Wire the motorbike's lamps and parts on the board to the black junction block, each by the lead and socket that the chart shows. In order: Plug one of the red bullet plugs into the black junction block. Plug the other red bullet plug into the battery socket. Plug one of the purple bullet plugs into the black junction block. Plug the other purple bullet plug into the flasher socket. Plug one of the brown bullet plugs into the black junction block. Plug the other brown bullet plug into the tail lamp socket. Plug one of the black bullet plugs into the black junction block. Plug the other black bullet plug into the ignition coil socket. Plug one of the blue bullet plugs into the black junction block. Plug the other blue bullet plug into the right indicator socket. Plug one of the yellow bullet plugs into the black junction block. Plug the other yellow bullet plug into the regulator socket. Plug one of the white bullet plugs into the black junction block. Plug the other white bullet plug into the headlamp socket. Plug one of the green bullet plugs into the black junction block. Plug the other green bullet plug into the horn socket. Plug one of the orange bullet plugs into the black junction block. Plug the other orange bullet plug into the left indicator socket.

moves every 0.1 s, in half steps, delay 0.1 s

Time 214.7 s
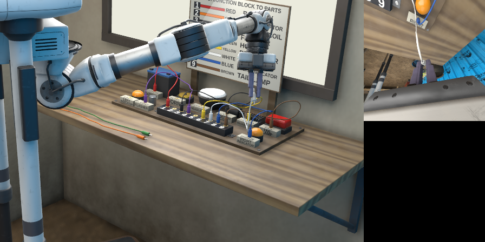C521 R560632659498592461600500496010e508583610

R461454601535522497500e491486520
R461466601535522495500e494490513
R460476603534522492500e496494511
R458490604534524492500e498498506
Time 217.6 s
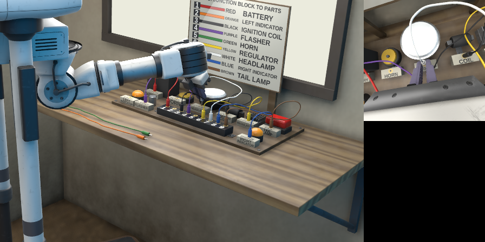C521 R526664740536583543577500437010e509599627

R500514500
R500512500
R500512500
R500516500
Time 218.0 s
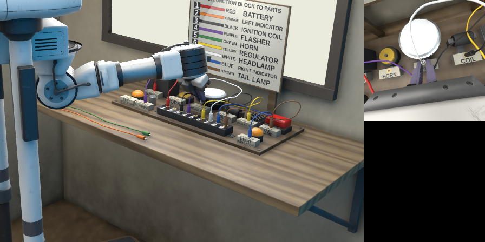C521 R526666740536583543577500437010e509600627

R500518500
R502520501
R502520501
R502524501
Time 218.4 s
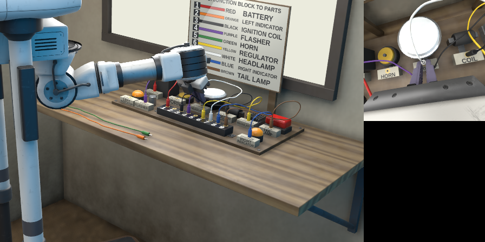C521 R526667740536582544577500437010e509601627

R502526501
hold
R500514500
R500510500e498496506
